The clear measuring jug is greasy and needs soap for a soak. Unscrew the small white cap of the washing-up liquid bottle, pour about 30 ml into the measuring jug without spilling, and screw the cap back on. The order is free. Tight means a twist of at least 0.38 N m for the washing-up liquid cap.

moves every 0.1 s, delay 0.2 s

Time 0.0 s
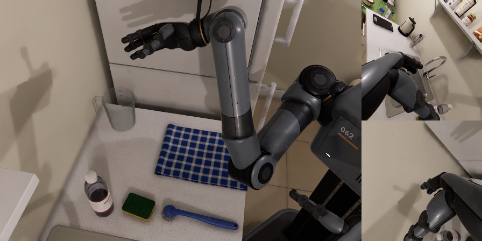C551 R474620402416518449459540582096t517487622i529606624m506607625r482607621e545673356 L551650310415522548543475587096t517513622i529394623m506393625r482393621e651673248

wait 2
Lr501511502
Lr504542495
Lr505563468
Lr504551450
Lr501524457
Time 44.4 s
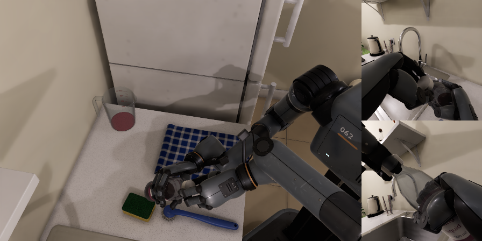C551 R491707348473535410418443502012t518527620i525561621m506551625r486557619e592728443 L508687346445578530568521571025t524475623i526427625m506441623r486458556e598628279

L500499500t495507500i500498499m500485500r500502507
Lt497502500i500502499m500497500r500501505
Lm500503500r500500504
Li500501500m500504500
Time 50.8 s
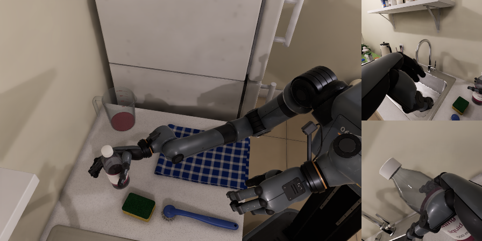C551 R445720381460513409409501540081t516498624i528595627m506595625r483596621e573726439 L535663334445577531568521570047t517485623i526422624m506422624r487460566e628615264

R504485508t502497500i500501500m500503500e501495512
R502491504t501497500i500501500e500497506
Rt501498500m500502500e500499502
Rt501499500i500499500
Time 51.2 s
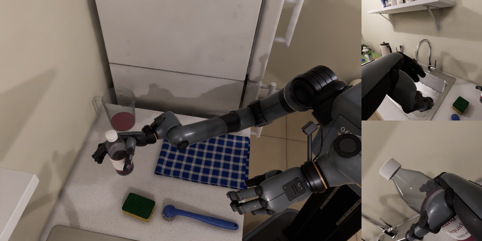C551 R448713386460513409408501540092t516491623i528599626m506599625r483596621e574724444 L535663334445577530568521570047t517485623i526422624m506422624r487460566e628615264

Ri500499500
hold
R500499499t501506502i500499500
R498500496t501513504i500496501m500497500
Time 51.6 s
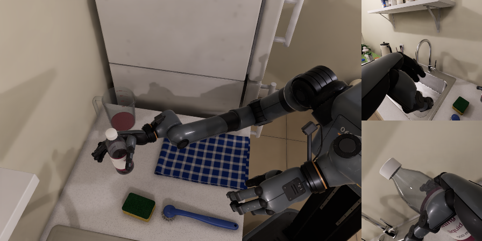C551 R448713386460512409408501540096t516487622i528599626m506600625r483596621e574724444 L535663333445577530568521570047t517485623i526422624m506422624r487460566e628616264

R496501491500500500500t501521505i500492502m500495500
R493503484499500501500
R490504479t501508502i500495501m500499500
R488504475499500501500t501499500i500497501m500502500
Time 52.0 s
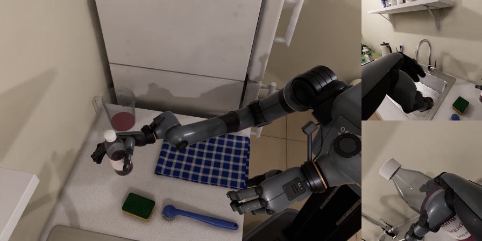C551 R446713384460512409408501540085t516495624i528598626m506596625r483596621e572725440 L535663334445577530568521570047t517485623i526422624m506422624r487460566e628615264

R487505473499500501500t501496499i500498500m500503500
R487506473499501501500t501496499i500499500m500503500
R487505473498501501500t501498500
R487505472498500501500t501499500i500501500m500502500
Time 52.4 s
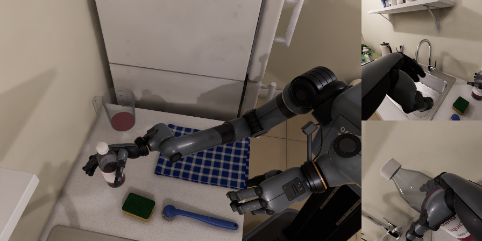C551 R441716372460509409408500540090t516492623i528598626m506598625r483596621e567727428 L535663333445577530568521570047t517485623i526422624m506422624r487460566e628615264

R488505474499500501500i500502499
R490507477499500501500t501500500i500503499
R492509482t501505502i500499500
R495511489t501512503i500495501m500497500
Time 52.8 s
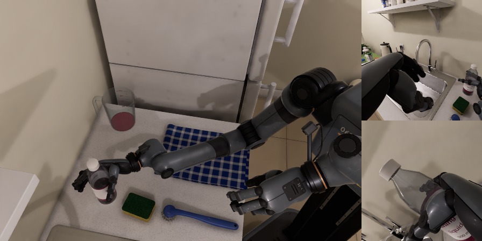C551 R435719361460505409408500540095t516488622i528599626m506600625r483596621e561727418 L535663333445577530568521570047t517485623i526422624m506422624r487460566e628615264

R497511494500500500500t501515504i500494501m500496500
R499511498
R500508501t501508502i500496501m500500499
R501505501t501501500i500499500m500502500
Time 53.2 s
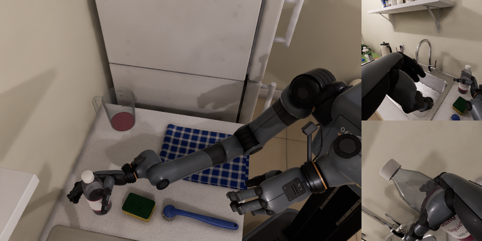C551 R433724356460504408408499540089t516492623i528599626m506597625r483596621e560726415 L535663333445577530568521570047t517485623i526422624m506422624r487460566e628615264

Rt501497499m500503500
Rt501496499i500502499
Rm500502500
Rt501499500i500504499
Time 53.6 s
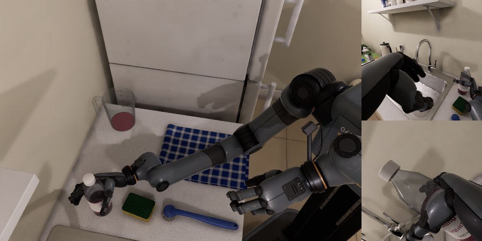C551 R433726356460505409408499540089t516492623i528596626m506599625r483596621e560726415 L535663334445577530568521570047t517485623i526422624m506422624r487460566e628615264

R500500500t500499500
Ri501506499
R500500500t500495498i501508497m500505498r500502499
Rt500486493i502517491m500515493r499509497
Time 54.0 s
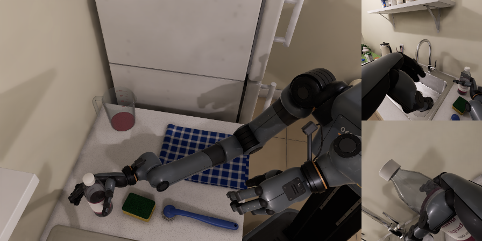C551 R433726356460505409408499540096t517488622i528600625m506600625r483596621e560726415 L535663333445577530568521570047t517485623i526422624m506422624r487460566e628616264

Rt500482490i503524485m500524487r498522491
Rt500481487i502520486m500524486r497526488
Ri501510492r498524487
Ri501506494m500508494
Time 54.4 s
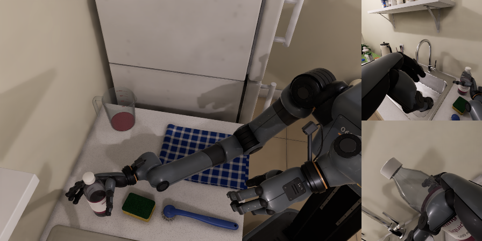C551 R433726356460505409408499540096t517473615i531621614m506619616r481611616e560726415 L535663333445577530568521570047t517485623i526422624m506422624r487460566e628616264

Rt500497497r499507495
hold
R501500500499500500500
R502500502r500500499
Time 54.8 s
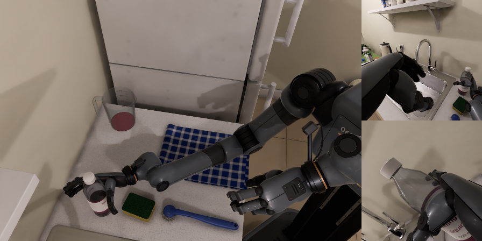C551 R433726356460505409408499540096t517464607i532629606m506631608r480630605e560726415 L535663333445577530568521570047t517485623i526422624m506422624r487460566e628616264

R504500505
R506500509
R508499512
R509499513
